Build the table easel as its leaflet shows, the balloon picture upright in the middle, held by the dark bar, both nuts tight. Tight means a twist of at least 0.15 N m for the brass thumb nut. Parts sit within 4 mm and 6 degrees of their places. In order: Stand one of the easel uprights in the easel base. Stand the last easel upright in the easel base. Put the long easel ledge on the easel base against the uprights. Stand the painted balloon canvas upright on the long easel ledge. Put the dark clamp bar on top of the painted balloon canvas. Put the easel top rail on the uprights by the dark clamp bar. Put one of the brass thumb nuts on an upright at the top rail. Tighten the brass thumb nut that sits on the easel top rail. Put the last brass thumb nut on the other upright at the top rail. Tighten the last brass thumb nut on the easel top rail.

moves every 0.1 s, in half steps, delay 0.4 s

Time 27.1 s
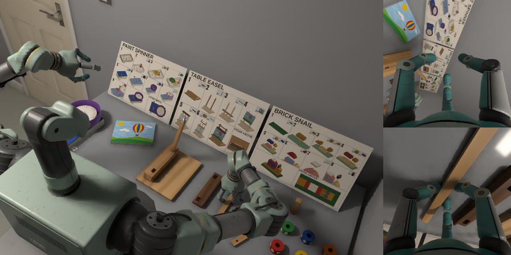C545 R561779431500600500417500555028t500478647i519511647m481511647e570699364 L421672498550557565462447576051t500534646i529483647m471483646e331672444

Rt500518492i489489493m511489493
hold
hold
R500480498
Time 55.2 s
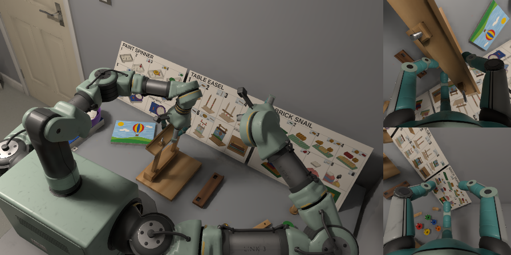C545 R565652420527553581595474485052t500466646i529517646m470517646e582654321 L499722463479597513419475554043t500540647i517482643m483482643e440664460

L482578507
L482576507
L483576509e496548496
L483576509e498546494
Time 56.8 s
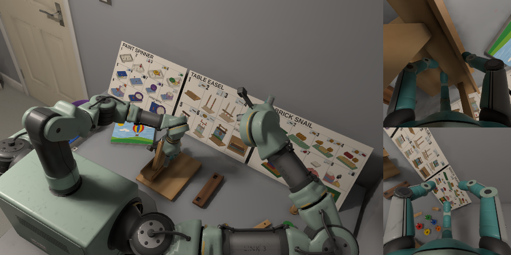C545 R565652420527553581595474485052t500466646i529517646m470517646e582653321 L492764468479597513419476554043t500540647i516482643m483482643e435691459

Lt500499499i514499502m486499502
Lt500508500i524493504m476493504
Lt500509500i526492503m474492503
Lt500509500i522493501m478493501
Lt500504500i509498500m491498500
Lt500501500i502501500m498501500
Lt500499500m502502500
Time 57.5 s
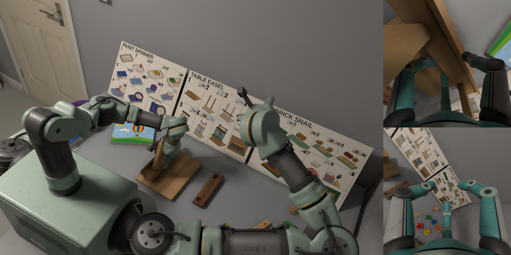C545 R565652420527553581595474485052t500466646i529517646m470517646e582653321 L491765468479597513419475554064t500544646i531478646m469478646e435691459

Li498501500
hold
Lm501500500
L498494498
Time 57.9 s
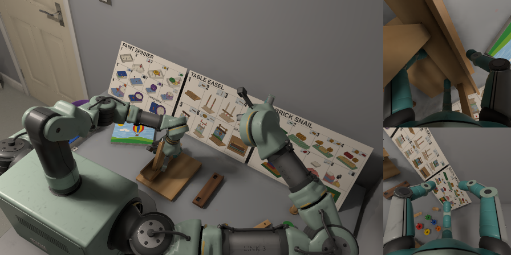C545 R565652420527553581595474485052t500466646i529517646m470517646e582654321 L491765468479597513419475554083t500549646i543475646m457476646e435691459

L500478496
L504456494
L509426489
L513400487
L519376483
L521362483
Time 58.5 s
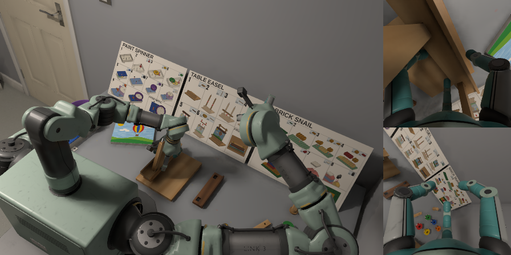C545 R565652420527553581595474485052t500466646i529517646m470517646e582654321 L492762468479597513420475554083t500549646i543475646m457475647e435689460

L523356480
L523352480
L523352480
L519352483
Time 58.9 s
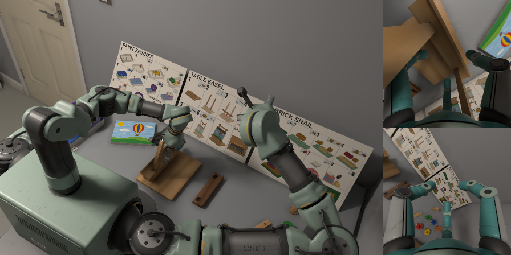C545 R565652420527553581595474485052t500466646i529517646m470517646e582654321 L495744466480597514419476554083t500549646i543475646m457475647e437677461

L508354495500498500500
L489358513500494498500
L462372539500488496500
L436390562499482492500
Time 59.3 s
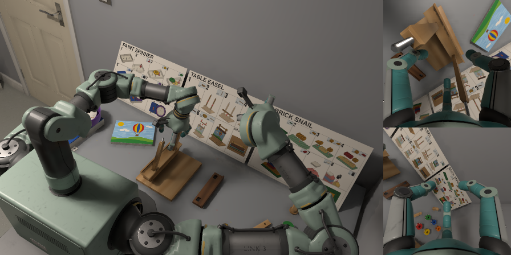C545 R565652420527553581595474485052t500466646i529517646m470517646e582654321 L499720463480597514419475554083t500549646i543475646m457475647e441660460

L415418582497478492500
L404446593497476490500e412482532
L400486597497474490500
L400522597499474490500
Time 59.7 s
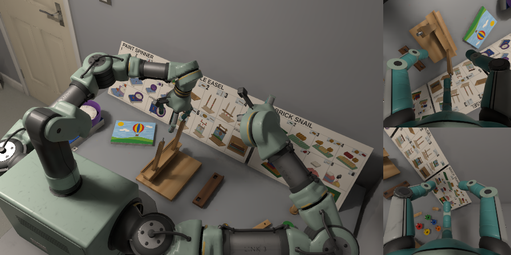C545 R565652420527553581595474485052t500466646i529517646m470517646e582653321 L496698468481597512416477549083t500549646i543475646m457475647e436644459

L404552595499476492500
L408568590497476492500
L411580586497478492500
L415588582497478492500
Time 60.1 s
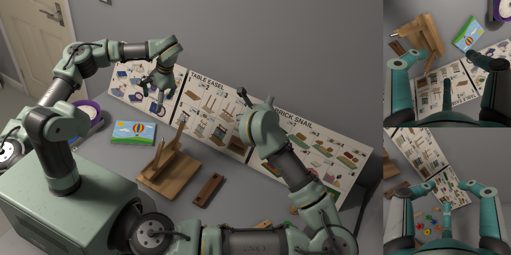C545 R564652420527553581595474485052t500466646i529517646m470517646e582654321 L480693483485599508409483537083t500549646i543475646m457475647e420644465

L419598578500480494500
L425604573498480494500
L432612565498482494500
L438618558498484494500
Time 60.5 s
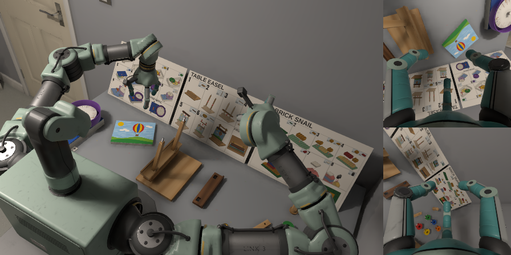C545 R565652420527553581595474485052t500466646i529517646m470517646e582654321 L466706498489599505404488525083t500549646i543475646m457475647e406654470

L443624552500486496500
L447628550500488496500
L451630547500488496500
L453630543500488496500
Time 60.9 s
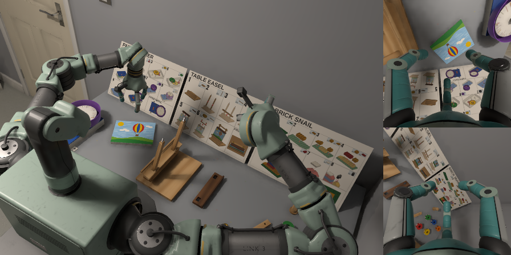C545 R565652420527553581595474485052t500466646i529517646m470517646e582654321 L454724510491600502401491515083t500549646i543475646m457475647e399666471

L460626537500490496500
L466618528500492498500
L479598517
L488572507
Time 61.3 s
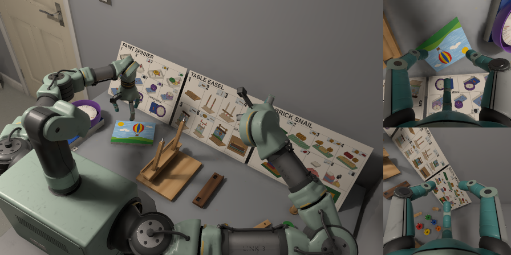C545 R564652420527553581595474485052t500466646i529517646m470517646e582654321 L446746518493600501400493507083t500549646i543475646m457475647e398680470

L496542500
hold
hold
hold
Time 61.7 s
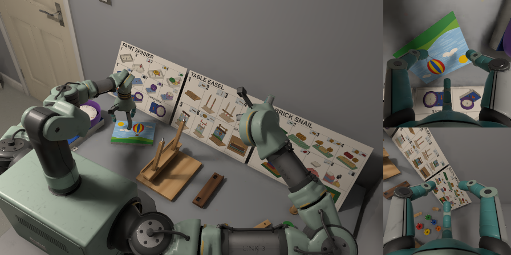C545 R564652420527553580595474485052t500466646i529517646m470517646e582654321 L442764523494600500400494504083t500549646i543475646m457475647e402690468

hold
hold
hold
L500496496
hold
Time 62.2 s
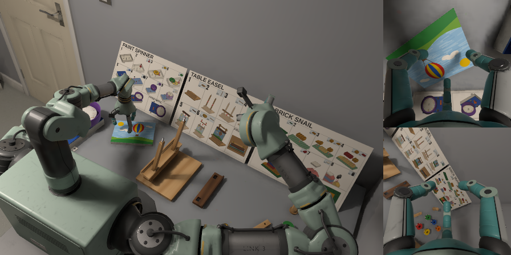C545 R565652420527553581595474485052t500466646i529517646m470517646e582654321 L442767523494600500400494504083t500549646i543475646m457475647e403691468

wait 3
Lt500503501i502498501m497498501
Lt500519500i516491500m484491500
Lt500541494i535480494m465480494
Lt500551483i544475485m455474484
Lt500541481i539478481m462478481
Lt500523485m477487485
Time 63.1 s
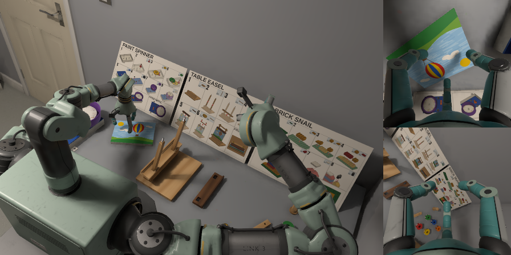C545 R565652420527553581595474485052t500466646i529517646m470517646e582654321 L442767523494600500400494504092t500554647i546473647m453473647e403691468

hold
Li503498497
hold
hold
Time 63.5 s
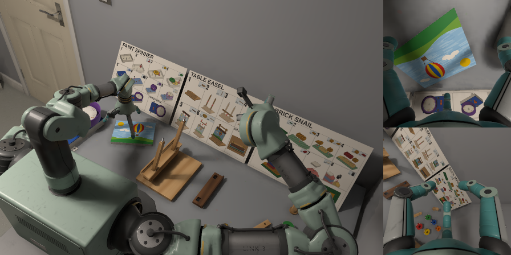C545 R565652420527553581595474485052t500466646i529517646m470517646e582654321 L442767523494600500400494504142t500602634i592447631m408447631e403691468

L500522494500498500500t500498501i498501502m502501502
L502546494t500494505i492504507m508504507
L501560492t500498501i497501502m503501502
L502554494t500493504i490505507m509505507
L498544496t500501500i503499498m498499498
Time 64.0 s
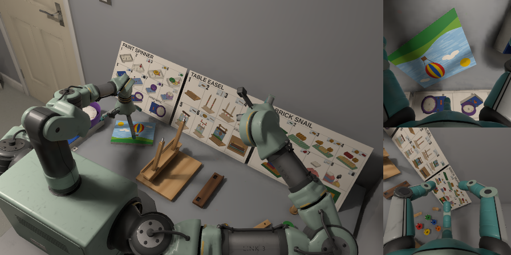C545 R565652420527553581595474485052t500466646i529517646m470517646e582654321 L442767523494600500400494504142t500609627i594446629m405445629e404691468

L498538496t500501500i503498497
L498524496
hold
hold
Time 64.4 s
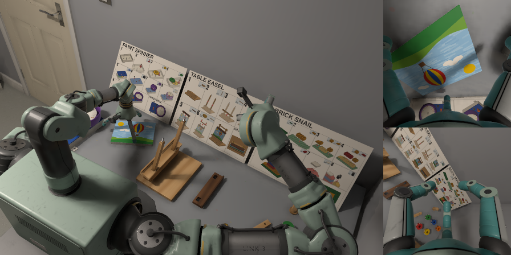C545 R565652420527553580595474485052t500466646i529517646m470517646e582654321 L443776522494600500400494503142t500604631i587449635m412449634e409697465

hold
hold
hold
hold
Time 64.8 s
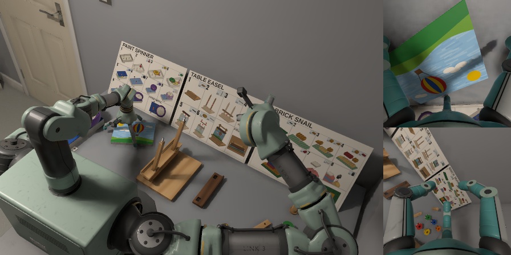C545 R565652420527553581595474485052t500466646i529517646m470517646e582654321 L443781522494600500400494503142t500606630i592447631m408447631e412699464

L496494494
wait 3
Lt500494505i496503503m503502502
Lt500487510i489507508m510506507
Lt500487510i489507508m510506507
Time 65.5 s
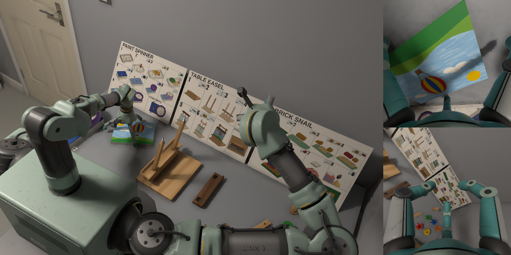C545 R565652420527553581595474485052t500466646i529517646m470517646e582654321 L443780522494600500400494503142t500606630i592447631m408447631e411699464

Lt500488509i490506508m510505507
Lt500489507i496503504m510506508
Lt500490506i501499499m500499500
Lt500501499i496502502m503501502
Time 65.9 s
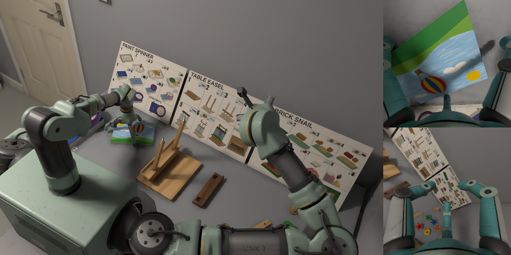C545 R565652420527553581595474485052t500466646i529517646m470517646e582654321 L443780522494600500400494503142t500595638i584452637m415451637e411699464

Lt500499500i488506506m510505505
Lt500492502i479511510m520511509
Lt500485504i473515510m526515510
Lt500487504i473513510m526513510
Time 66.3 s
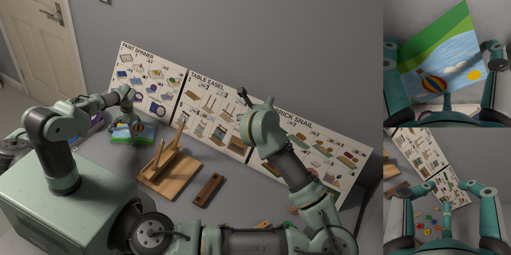C545 R565652420527553581595474485052t500466646i529517646m470517646e582654321 L443780522494600500400494503142t500585645i583453638m417452638e411699464

Lt500492502
Lm526509509
hold
L496500496
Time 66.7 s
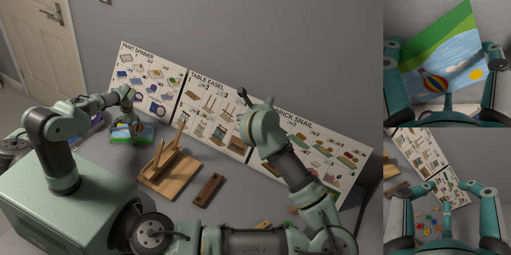C545 R565652420527553581595474485052t500466646i529517646m470517646e582654321 L443780522495600500400495503142t500577647i580459641m418459640e411698464

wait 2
Li473509509m526508509
hold
R494502502496500506500i499499500m501500500
R489510511491500519500t500505499i493496498m507496498 L496498496
R481522519482500533500t500503500i498499500m503499500 L496494496
R476532526475500548500t500504499i495497499m505497499 L496488496i473508509m527508509
R468536530470502554500t500510497i488493496m512493496 L496482496
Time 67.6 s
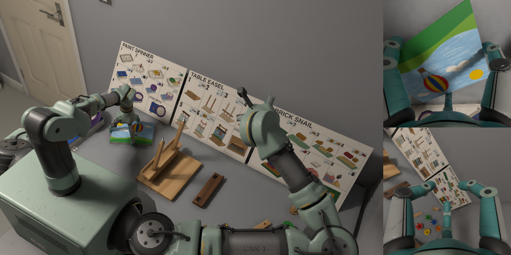C545 R565652420527553581595474485052t500466646i529517646m470517646e582654321 L443780522495600500400495503142t500577647i580459641m418459640e412698464

R464536528466502558500t500502500i498498500m502498500 L496474496
R458530527466502560500t500507498i491495497m509495497 L498460494
R454524525466500560500t500495502i507504503m493504503 L497440492500502498500
R449518523468500560500 L505416484498508496500
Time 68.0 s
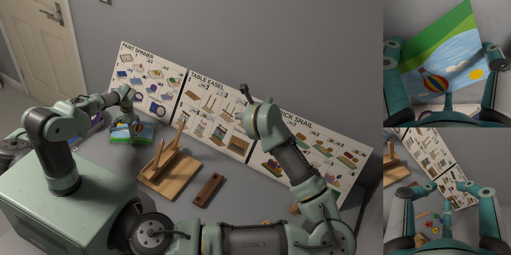C545 R562657423516565574599492486042t500470646i525514646m475515646e583653328 L443780522494600500400494503142t500577647i580459641m418459640e410698465

R445512522468498558500 L514392469494516494500
R443506520468498558500 L525380452491526493500
R441500520466498558500 L530370442489532491500m527507509
R441492520466498560500 L534370438489534491500e469442510
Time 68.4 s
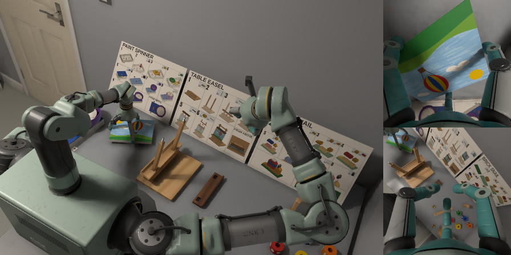C545 R555663428491580560596523484032t500474645i520512645m480512645e582653338 L443773522494600500400494504142t500577647i580459641m419459640e404694467

R441484520466496560500 L536370435487536489500
R443476520468496560500 L538372433487538489500
R445470520468494560500 L540372431487538487500i473507509
R449464519468494560500 L539374429489540485500
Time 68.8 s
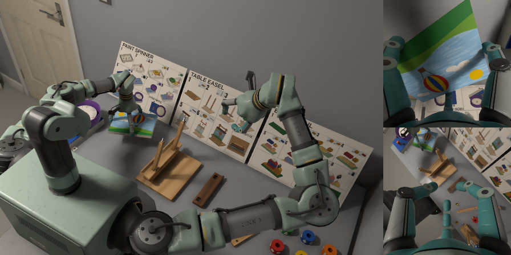C545 R545664431463582544584550478043t500470646i525515647m474515647e580654349 L447754514498600497402499518142t500577647i580459641m419458640e395683470

R451458521470494560500 L541376427489540483500
R451456521470492558500 L541380425489542483500
R445458522472492556500 L545382423491544483500t500494501
R443474520477494546500 L545384419491546481500
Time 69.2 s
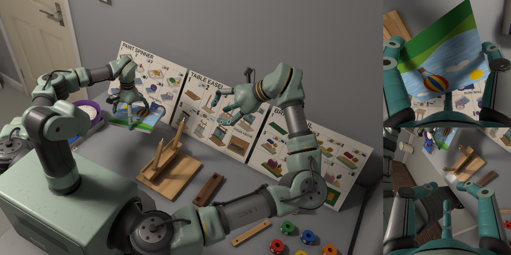C545 R535660434434571527563571467043t500470646i526515647m474515647e577657360 L454733504504599490408507538142t500577647i580459641m419458640e392673471

R443492514486496529500 L547386419491546479500m528507509
R452506507 L547386417493546478500
L547388417492544476500
L546388415494546476500
